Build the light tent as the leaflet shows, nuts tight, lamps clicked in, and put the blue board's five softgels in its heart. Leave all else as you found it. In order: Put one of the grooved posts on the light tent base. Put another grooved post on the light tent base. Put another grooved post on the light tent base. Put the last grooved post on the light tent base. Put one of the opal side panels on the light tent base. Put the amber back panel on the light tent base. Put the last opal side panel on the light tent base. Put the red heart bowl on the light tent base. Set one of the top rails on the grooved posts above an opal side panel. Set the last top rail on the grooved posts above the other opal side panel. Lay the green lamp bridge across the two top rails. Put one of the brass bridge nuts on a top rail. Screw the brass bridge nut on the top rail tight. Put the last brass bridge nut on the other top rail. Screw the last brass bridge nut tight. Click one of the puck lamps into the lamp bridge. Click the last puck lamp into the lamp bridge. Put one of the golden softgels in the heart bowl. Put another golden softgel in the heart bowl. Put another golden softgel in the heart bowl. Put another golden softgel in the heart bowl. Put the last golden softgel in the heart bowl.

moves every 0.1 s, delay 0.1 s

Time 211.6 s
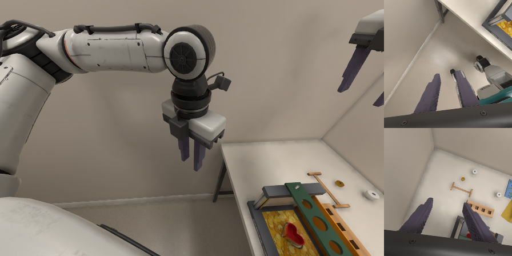C541 R607542328533594510529500404069e597502251 L495579298500600500576500435035e422516315 E521541

E420505
E391507
E367508
E352509
E347509
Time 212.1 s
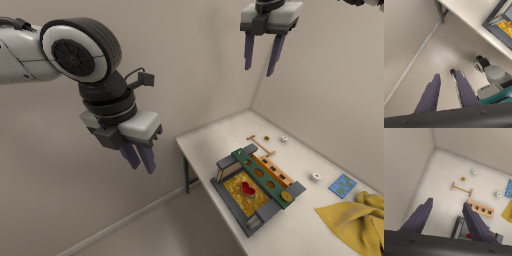C543 R531541372522594526578500437069e566502303 L455578285500600500599500489035e385516258 E487543

E353509
E367509
E391507
E421505
E455503
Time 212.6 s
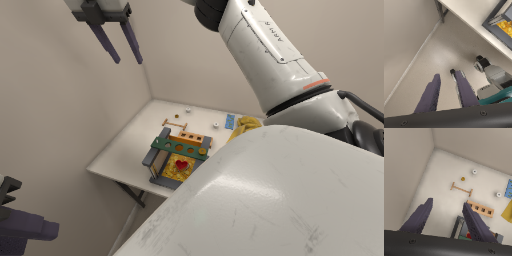C546 R430540361500594534600500501069e501501330 L427577245500600500584500555035e391514180 E447546

hold
hold
hold
hold
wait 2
R504513506497507500494
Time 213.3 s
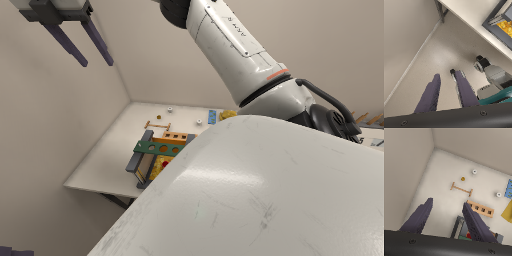C546 R421540356498594534600500508069e494500330 L426577240500600500580500561035e394514172 E443546

R509528513494515500500
R512539519492520500500
R513543520491523501500
R513545520491525503494
R512545521491525503500
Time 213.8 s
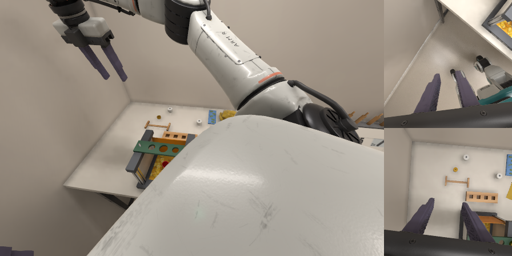C546 R427561366506598519595500470059e495511336 L426577240500600500580500561035e394514172 E443546

R512544521491524504494
R511544521492524505500
R511544522492525506494
R510545522493525507500
R510545522494524507496
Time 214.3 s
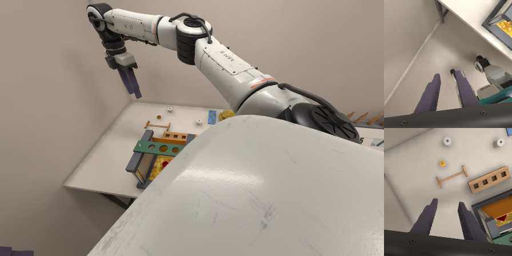C546 R433586378501600500570500429047e500525343 L426577240500600500580500561035e394514172 E443546

R510544522494524508500
R509543523495525509500
R509543524496525509500
R509544524497524509500
R508544525498524509500
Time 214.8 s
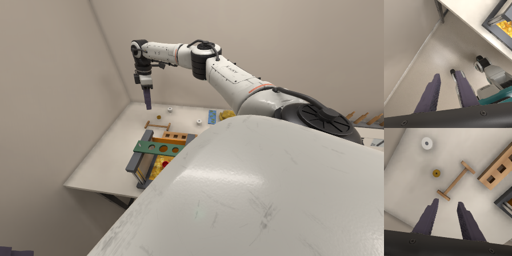C546 R439610390483598494530500405043e509538348 L426577240500600500580500561035e394514172 E443546

R508543526499524510500
R508542525499524510500
R508536522500521509500
R506527517501516507500
R503515509501508504500
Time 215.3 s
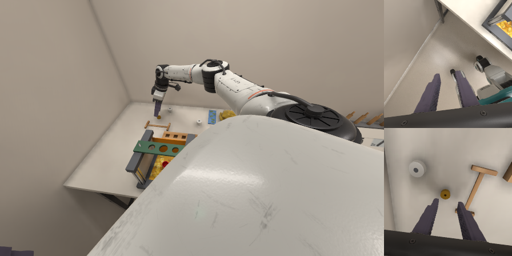C546 R443631403467594503489500401043e518549350 L426577240500600500580500561035e394514172 E443546

hold
hold
hold
R500508500
R500516500500500499500
R499517500
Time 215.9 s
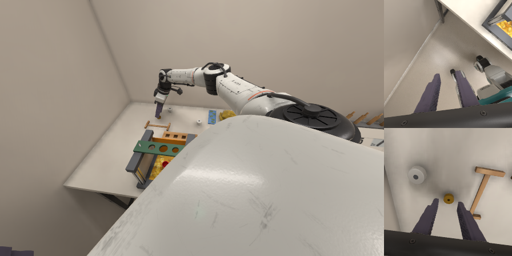C546 R443635403466594504488500401043e517552349 L426577240500600500580500561035e394514172 E443546

R499512500
R500506500
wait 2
R500500500500500500460
R500500500500500500460
R500500500500500500460
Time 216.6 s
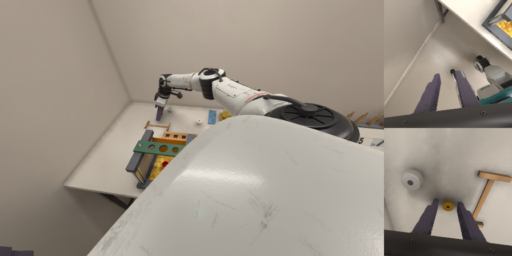C546 R443639403466594504487500401043e515554348 L426577240500600500580500561035e394514172 E443546

hold
hold
R500500500500500500473
hold
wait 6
R500488500
